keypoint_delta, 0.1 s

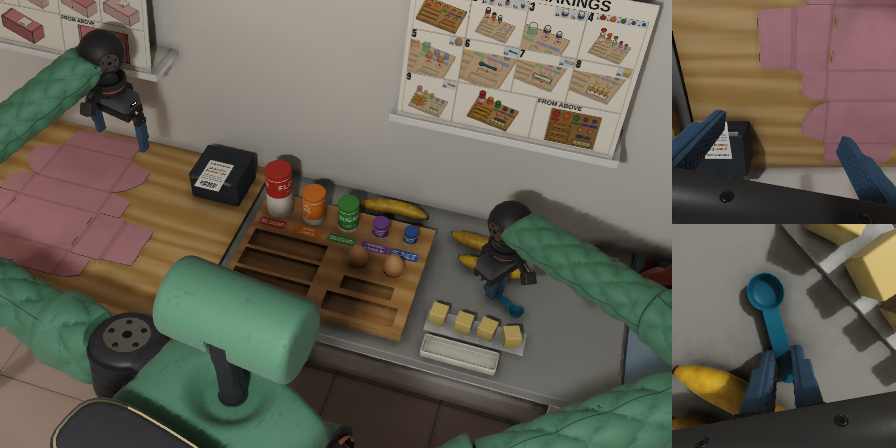R 343 1338 1062, 0 100 0, -79 1 -62, 16. L -446 1115 1298, 0 100 0, -85 0 52, 110. Camera 1359, 0 73 68, 100 -1 0

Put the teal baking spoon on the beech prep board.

R500491500488500490512500510 L500500500
